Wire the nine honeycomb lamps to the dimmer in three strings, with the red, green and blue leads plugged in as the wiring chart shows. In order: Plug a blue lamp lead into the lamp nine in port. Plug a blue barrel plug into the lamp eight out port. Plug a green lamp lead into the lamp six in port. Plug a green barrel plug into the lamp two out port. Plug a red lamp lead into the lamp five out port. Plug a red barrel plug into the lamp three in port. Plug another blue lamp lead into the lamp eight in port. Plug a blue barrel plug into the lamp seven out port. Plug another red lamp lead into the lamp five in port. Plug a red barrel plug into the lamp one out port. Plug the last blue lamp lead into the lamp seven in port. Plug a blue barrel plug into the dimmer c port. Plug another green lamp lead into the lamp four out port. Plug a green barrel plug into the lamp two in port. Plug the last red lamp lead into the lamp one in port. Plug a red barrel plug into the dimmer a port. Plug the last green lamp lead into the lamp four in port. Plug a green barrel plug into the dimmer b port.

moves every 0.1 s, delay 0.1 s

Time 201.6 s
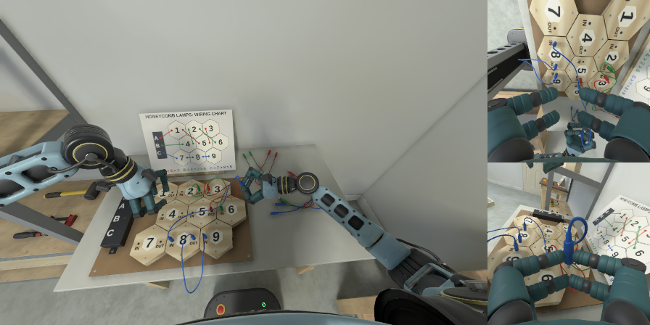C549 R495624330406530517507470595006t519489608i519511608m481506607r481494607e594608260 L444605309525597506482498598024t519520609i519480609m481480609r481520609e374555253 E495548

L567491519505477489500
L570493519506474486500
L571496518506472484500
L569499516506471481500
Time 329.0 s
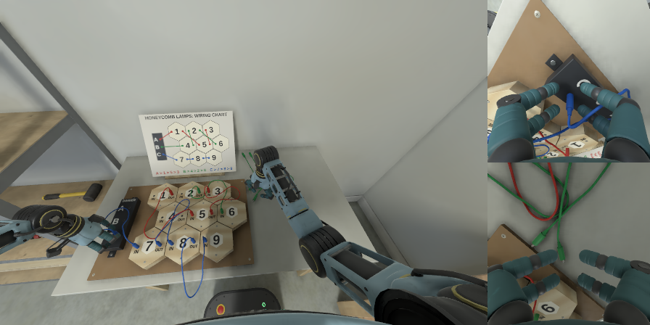C549 R516656344499600498581500441025t519479610i519520609m481520609r481480609e547611275 L379654297512599512424501564041t519530628i519472627m481473627r481527626e370557227 E495548

L500493499t500509502
L500488499i500494501
L501479498
L501472498t500501500
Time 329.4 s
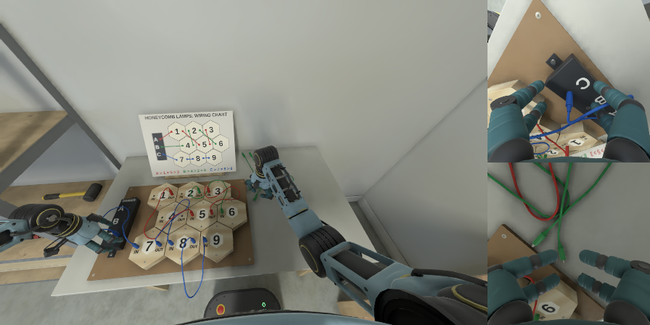C549 R516656344499600498581500441025t519479610i519520609m481520609r481480609e548611275 L379651297512599512424502564070t519543631i519457631m481457631r481543631e370557226 E495548

L501467499
L501465499
L501465499
L501467499
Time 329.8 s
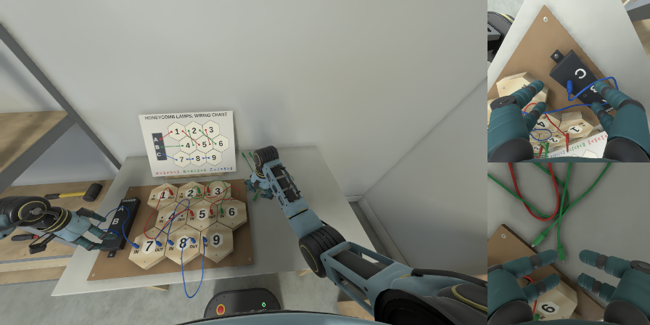C549 R516656344499600498581500441025t519479610i519520609m481520609r481480609e547611275 L379639297512599512424501564072t519544631i519456631m481457631r481544631e371555220 E495548

L501471499
L501475500e501502494
L501478499
L501480499
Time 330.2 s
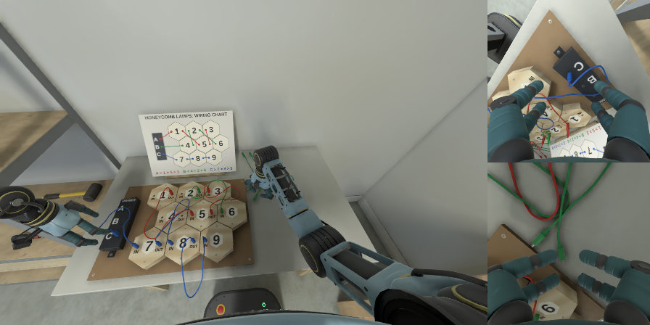C549 R516656344499600498581500441025t519479610i519520609m481520609r481480609e547611275 L379631297512599512423501564072t519544631i519456631m481457631r481544631e371554217 E495548

L501481499
L501481499
L501480499
L503479500500501500500
